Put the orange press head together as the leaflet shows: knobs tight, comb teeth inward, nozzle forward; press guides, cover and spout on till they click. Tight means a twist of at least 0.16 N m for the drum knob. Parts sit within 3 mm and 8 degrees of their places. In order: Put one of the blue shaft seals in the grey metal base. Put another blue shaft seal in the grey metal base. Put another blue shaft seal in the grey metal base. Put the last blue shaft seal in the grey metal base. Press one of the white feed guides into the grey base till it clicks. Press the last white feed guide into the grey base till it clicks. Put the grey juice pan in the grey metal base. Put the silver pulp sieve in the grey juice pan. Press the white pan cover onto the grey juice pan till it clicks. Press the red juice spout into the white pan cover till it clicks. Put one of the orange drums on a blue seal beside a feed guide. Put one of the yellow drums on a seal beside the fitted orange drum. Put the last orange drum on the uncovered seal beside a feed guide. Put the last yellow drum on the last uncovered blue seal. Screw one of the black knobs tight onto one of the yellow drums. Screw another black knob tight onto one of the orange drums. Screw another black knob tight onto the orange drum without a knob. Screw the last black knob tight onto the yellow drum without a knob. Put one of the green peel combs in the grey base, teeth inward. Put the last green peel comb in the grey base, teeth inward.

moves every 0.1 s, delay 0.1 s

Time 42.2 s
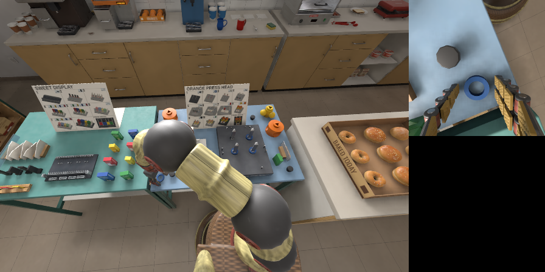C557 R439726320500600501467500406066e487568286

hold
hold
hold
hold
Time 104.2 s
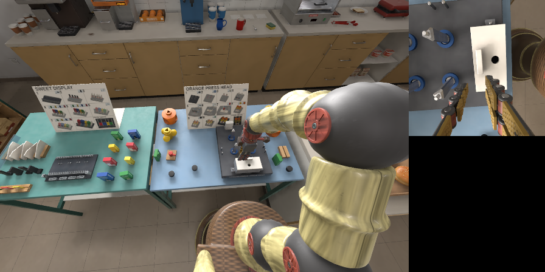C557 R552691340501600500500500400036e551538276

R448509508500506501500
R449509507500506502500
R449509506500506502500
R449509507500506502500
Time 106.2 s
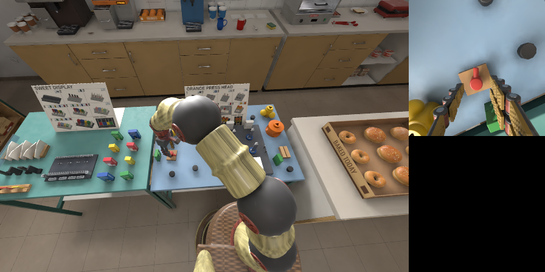C557 R453711356501600500462500408048e501565300

hold
R500505499501501501500
R500512500
R501518500
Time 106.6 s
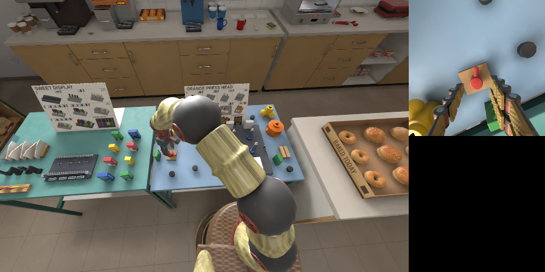C557 R452711356500600500461500408048e501566301

R501518500501501500500
R501515499
R501510498
R501504498500500501500
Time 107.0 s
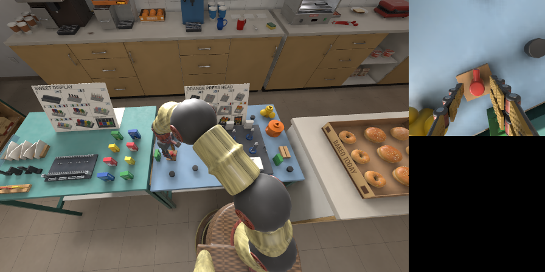C557 R453719357500600501460501408048e499570303

R501500499
hold
R501498499500500500470
hold
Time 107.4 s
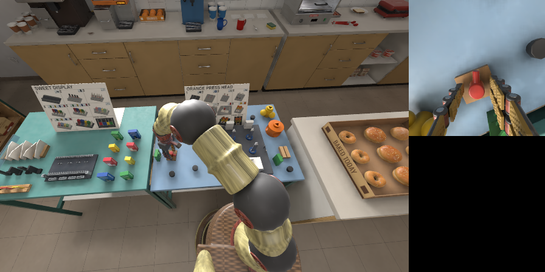C557 R453721357499600501460500408048e498571303

hold
hold
hold
hold
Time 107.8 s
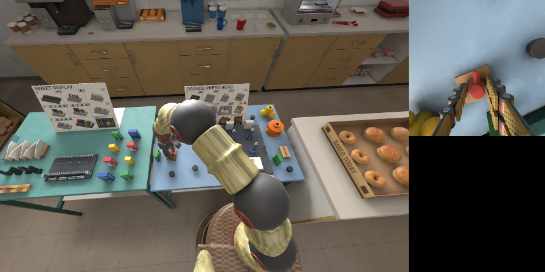C557 R453721356499600500460500408031e498571303

hold
hold
hold
R501498499500500500490
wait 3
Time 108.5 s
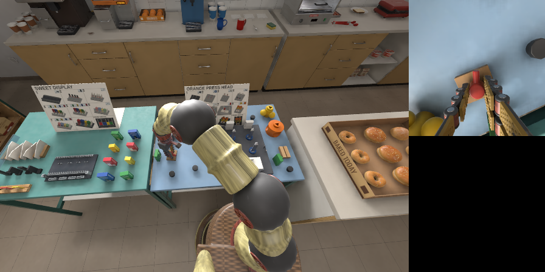C557 R453721356500600500460500408026e498571303

hold
hold
hold
R501489499
R502479499
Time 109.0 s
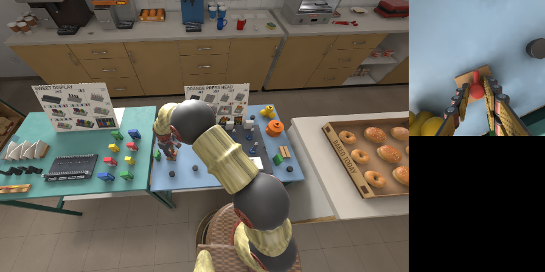C557 R453721356500600500460500408026e498571303

R509470497500502500500
R520468494500505500500
R534472491500509500500
R546481489500512500500
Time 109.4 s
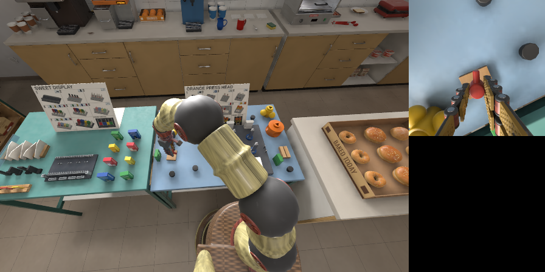C557 R456710356499600501457501410026e504563299

R551487487499514499500
R552487488499514499500
R552487487499514499500
R552487487500514499500
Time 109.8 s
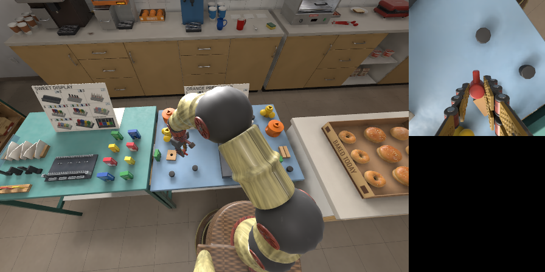C557 R476704351499600501440500420026e515554294

R552488487500514499500
R552488487500514499500
R552487488500514499500
R552487488499514499500
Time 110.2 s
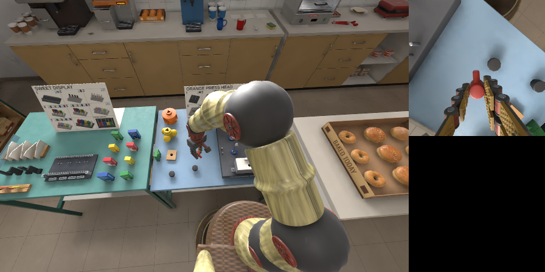C557 R497699346499600501425500434026e528546288

R552488487499514499500
R552488487500514499500
R552487487500514498500
R552487487500514498500
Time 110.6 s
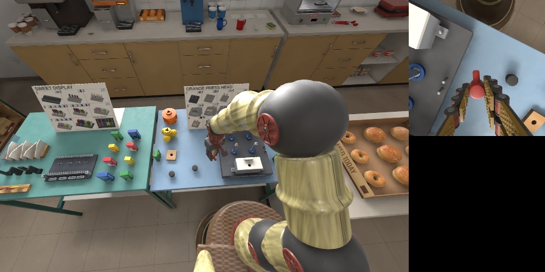C557 R519694340498600501413499451026e539540280

R552488487499514499500
R553488488499514499500
R553487488500514499500
R553488487500514498500
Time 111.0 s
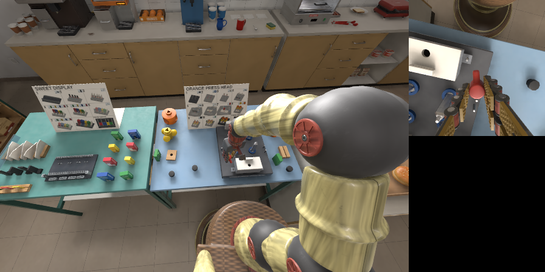C557 R540690335499600501405499470026e548536272

R552494487499514498500
R549500489499513498500
R536509492500510498500
R521514495500506499500
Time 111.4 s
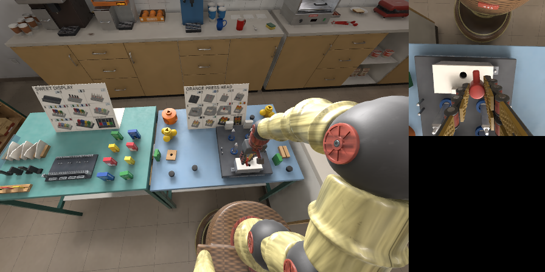C557 R561687330499600501401499489026e554535267

R509511497
R503504499500500499500
hold
R500498499
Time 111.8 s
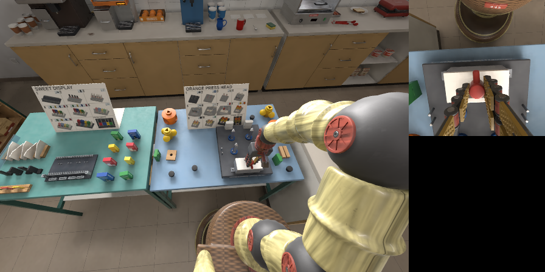C557 R566692329500600501400500495026e556536269

hold
hold
hold
R501499500
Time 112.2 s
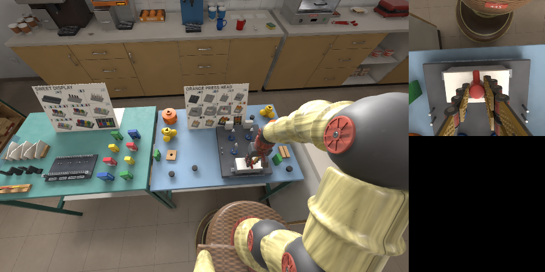C557 R566692329500600501400500494026e556536270

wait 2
R500498499
hold
R500501499
R501506499499499500500
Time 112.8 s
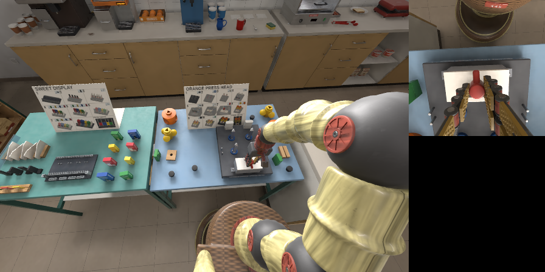C557 R566692329500600501400500494026e556536270

R501509499
R501509499
R501509499
R500509499
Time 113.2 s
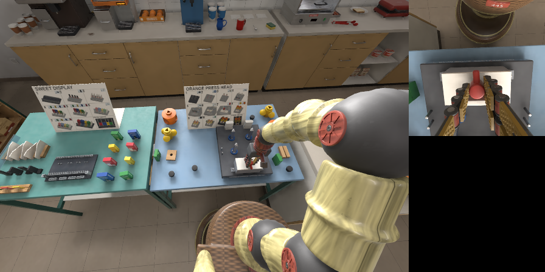C557 R566696329500600500400500494026e557538273

R500507499
R500506499
hold
hold
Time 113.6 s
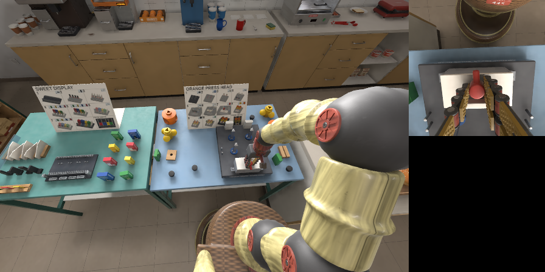C557 R566697330500600500400500494026e557539276

R500502499
R500499499
R500498499
hold
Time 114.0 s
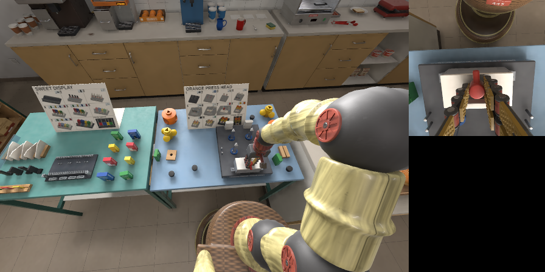C557 R566697329500600500400500494026e557539275

hold
R500500499
hold
hold
R500499499500500501516
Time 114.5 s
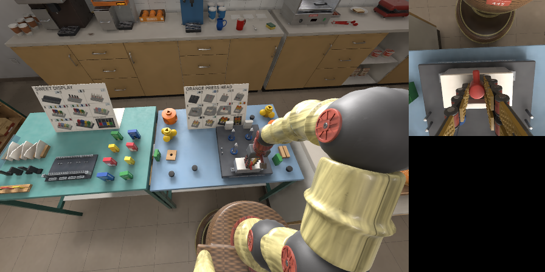C557 R566697329500600500400500494026e557539275

hold
hold
hold
hold
hold
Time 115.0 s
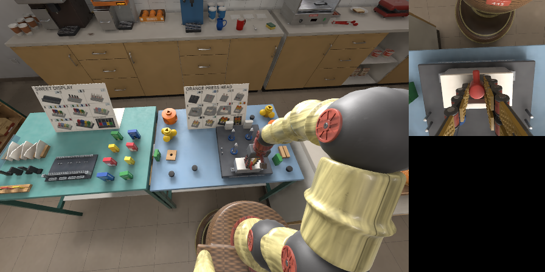C557 R566697329500600500400500494026e557539275

hold
hold
hold
hold
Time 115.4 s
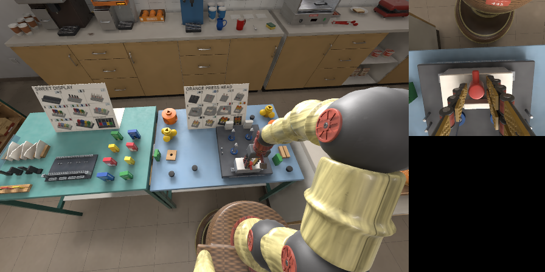C557 R566697329500600500400500494040e557539275

hold
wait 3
R501499498
hold
hold
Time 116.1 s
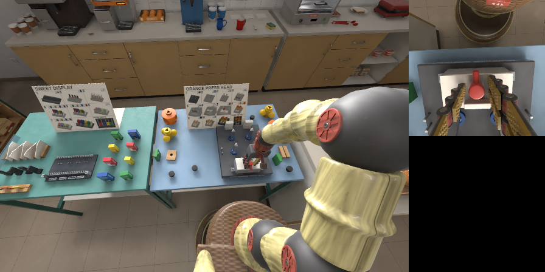C557 R566697329500600500400500494042e557539275

hold
R501486500500500500520
R504474503
R513470515
R523474527
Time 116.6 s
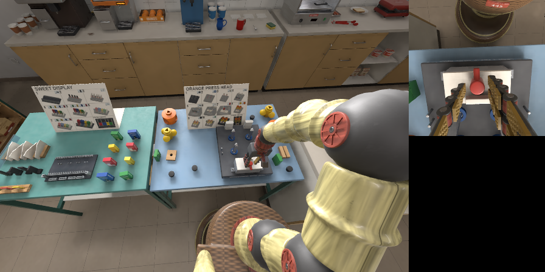C557 R567692329500600500400500493042e557536271

R531482538
R534489542
R534493543
R534494542
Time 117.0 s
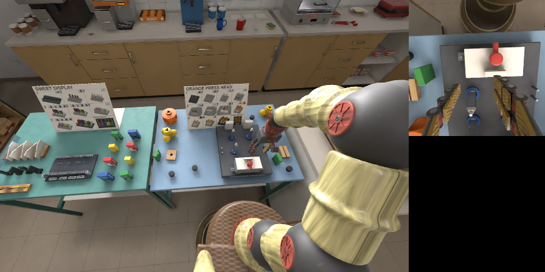C557 R578685344499600499400499494062e561537277

R534497541501500499500
R534500541
R534506541
R533511541
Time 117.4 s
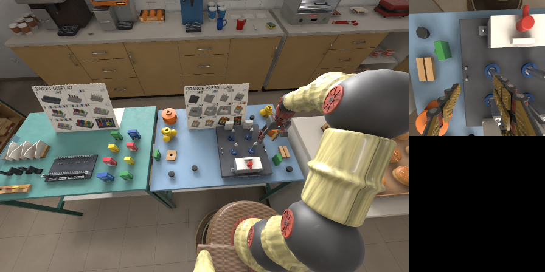C557 R593684362499600499400499493062e568543290

R532515541
R532515541
R532514540
R532514540
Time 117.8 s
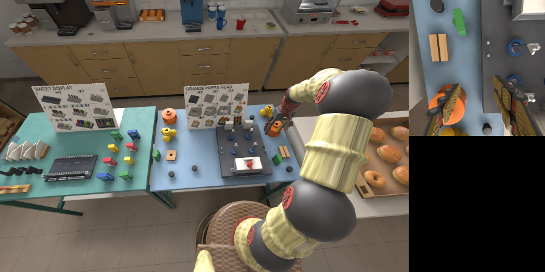C557 R607690380499600499400499494062e577554304

R531514540
R530515538
R524512531
R517507522
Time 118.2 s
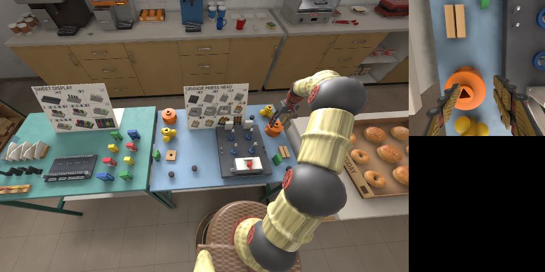C557 R620697397499600499400499494062e585568317

R508502511
hold
hold
hold
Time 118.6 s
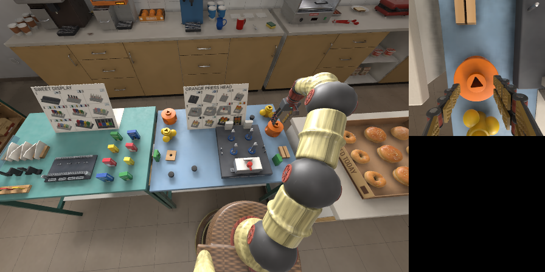C558 R625700402499600499400499494062e588574321

hold
hold
R498498500
hold
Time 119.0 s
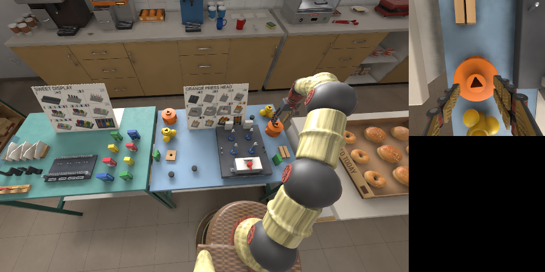C558 R625700403500600500400500494062e588574321

hold
hold
hold
R500509499
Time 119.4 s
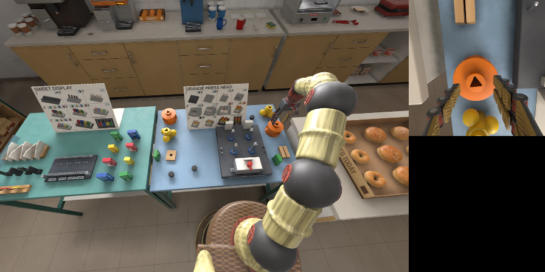C557 R625699403500600500400500494062e588574321

R501519499
R500522499
R500516500501499499500
R499508499
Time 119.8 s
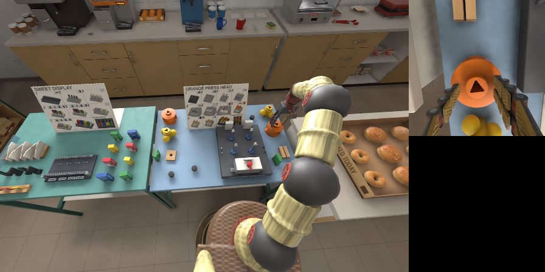C558 R625707403500600500400500493062e589578323

R498501498
hold
R499498499500501500470
hold
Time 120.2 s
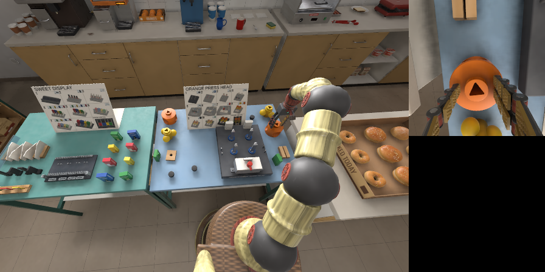C557 R625709403500600500400500493062e589579323

R500498499500500500500
R499498499
hold
hold
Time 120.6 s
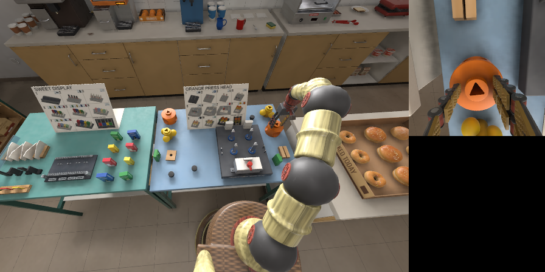C557 R625709403500600500400500493056e589579323

hold
hold
hold
hold
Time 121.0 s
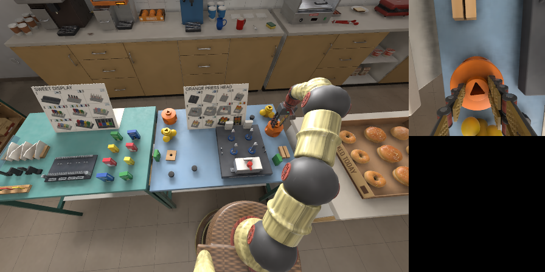C557 R625709403500600500400500493041e589579324

hold
hold
R498488498500499500500
R495475497500497500500
R486460494501492499500
